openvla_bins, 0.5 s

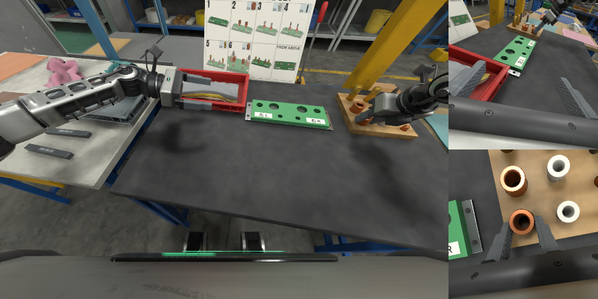R 460 -97 483, 8 13 99, 98 15 -10, 35. L -50 -168 442, 98 6 21, 7 82 -57, 110. Base. Head 0 55. Camera 1203, 0 -57 -82

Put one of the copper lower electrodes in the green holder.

121 114 111 128 128 128 63 128 128 128 128 128 128 255 128 128 128 128 128
